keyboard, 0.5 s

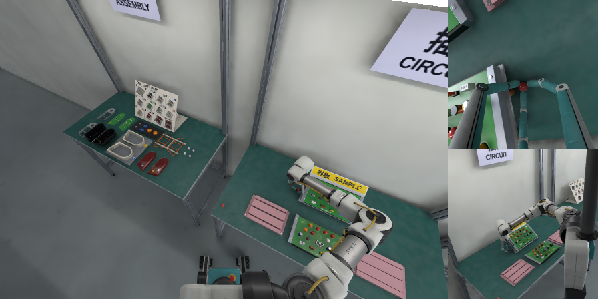R 466 1100 478, 20 98 -3, -12 6 99, 19, tips 0 -16 200, 14 8 200, -14 8 200. Base. Camera 1881, 0 81 58, 100 1 0

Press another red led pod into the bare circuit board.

> thumb 0 25 -11 index -30 -17 -16 middle 29 -18 -15
